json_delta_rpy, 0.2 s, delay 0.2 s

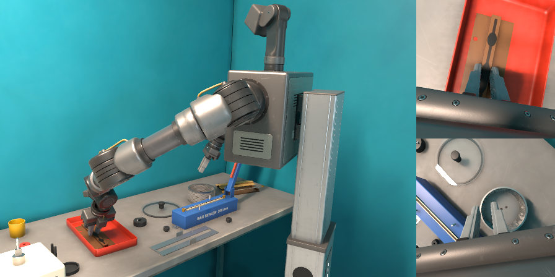R 471 -346 169, 36 27 -89, 60 -80 0, 20. L 653 174 22, 46 -21 -86, -41 -91 0, 17. Base. Camera -288 1141 656, 43 -88 -20, -89 -45 4

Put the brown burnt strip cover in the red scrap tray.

{"left": {"position": {"x": 0.0, "y": -0.1, "z": 4.8}, "grip": 0.28}}
